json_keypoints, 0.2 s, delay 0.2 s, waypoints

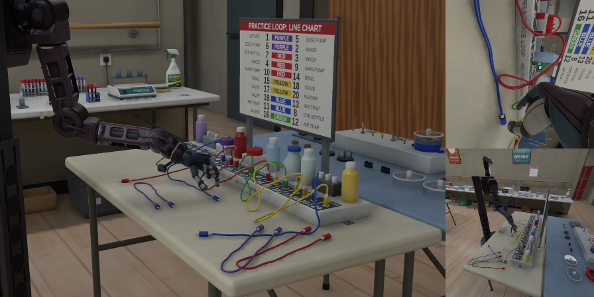R 142 -609 40, -54 -56 -63, 68 -73 6, 13, tips 13 21 104, 13 58 105, 5 37 62, -9 34 56, -18 33 50. Base. Camera -1444 -1085 526, 94 26 -22, 27 -96 0
{"arm": {"points": [206.9, -542.2, 115.0, 130.7, -597.2, 38.5, 153.5, -621.4, 40.5], "thumb": [13.0, 21.2, 104.4], "index": [13.0, 57.7, 105.3], "middle": [5.2, 36.6, 62.0], "ring": [-8.7, 33.7, 55.6], "little": [-17.9, 33.1, 50.3]}, "base": [0.0, 0.0, 0.000]}

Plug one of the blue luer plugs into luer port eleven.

{"arm": {"points": [202.0, -547.6, 113.1, 126.0, -602.7, 36.5, 148.7, -626.8, 38.5], "thumb": [13.4, 20.7, 103.9], "index": [12.9, 57.4, 105.3], "middle": [5.1, 36.9, 62.7], "ring": [-8.7, 34.2, 55.6], "little": [-17.7, 33.2, 50.3]}, "base": [-0.1, -0.2, 0.000]}
